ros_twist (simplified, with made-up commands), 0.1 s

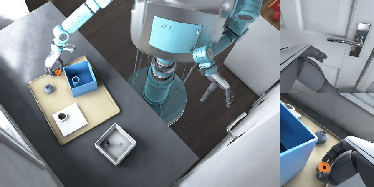R 212 -551 25, 16 19 -97, 78 -62 0, 25, tips 15 26 124, 21 65 125, 4 65 125. L 308 242 259, 69 0 -72, 1 -100 0, 96, tips 15 12 123, 21 -106 124, 4 -106 125. Base. Camera 866 -72 1460, -40 -2 -92, -19 98 7

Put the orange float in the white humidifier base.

right_twist: {linear: {x: 0.002, y: 0.000, z: 0.094}, angular: {x: 0.00, y: 0.00, z: 0.00}}
right_gripper: {position: 0.009}
right_thumb: {thumb_x: 0.000, thumb_y: 0.000, thumb_z: 0.000}
right_index: {index_x: 0.000, index_y: 0.000, index_z: 0.000}
right_middle: {middle_x: 0.000, middle_y: 0.000, middle_z: 0.000}
left_twist: {linear: {x: 0.000, y: 0.000, z: 0.000}, angular: {x: 0.00, y: 0.00, z: 0.00}}
left_gripper: {position: 0.096}
left_thumb: {thumb_x: 0.000, thumb_y: 0.000, thumb_z: 0.000}
left_index: {index_x: 0.000, index_y: 0.000, index_z: 0.000}
left_middle: {middle_x: 0.000, middle_y: 0.000, middle_z: 0.000}
cmd_vel: {linear: {x: 0.000, y: 0.000}, angular: {z: 0.00}}
